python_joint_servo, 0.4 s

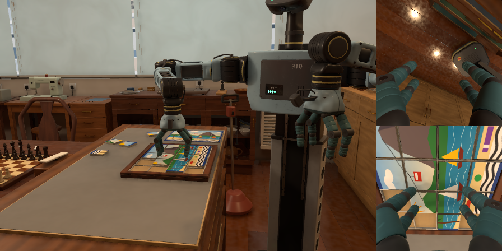R joints 86 75 -94 120 -95 84 111, 404 -297 62, 0 0 -100, -42 91 0, 76, tips 19 -46 131, 19 46 131, -19 46 131, -19 -46 131. L joints 89 43 -75 92 -90 104 -77, 508 199 180, 0 0 -100, -59 -81 0, 75, tips 19 46 130, 19 -46 131, -19 -46 131, -19 46 131. Torso joints 706. Base. Camera 1269 332 397, -82 -53 -22, -54 84 -2
right.servo_j([1.506, 1.311, -1.636, 2.100, -1.652, 1.464, 1.936])
right.gripper.move(0.076)
right.move_thumb(0.019, -0.046, 0.131)
right.move_index(0.019, 0.046, 0.131)
right.move_middle(-0.019, 0.046, 0.131)
right.move_ring(-0.019, -0.046, 0.131)
left.servo_j([1.551, 0.750, -1.309, 1.606, -1.576, 1.816, -1.346])
left.gripper.move(0.075)
left.move_thumb(0.019, 0.046, 0.130)
left.move_index(0.019, -0.046, 0.131)
left.move_middle(-0.019, -0.046, 0.131)
left.move_ring(-0.019, 0.046, 0.131)
torso.move(0.706)
base.move(0.000, 0.000, 0.000)

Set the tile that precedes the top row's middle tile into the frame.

right.servo_j([1.473, 1.785, -1.622, 2.279, -1.649, 1.447, 1.512])
left.servo_j([1.551, 0.749, -1.310, 1.603, -1.576, 1.815, -1.348])
left.move_ring(-0.019, 0.047, 0.131)
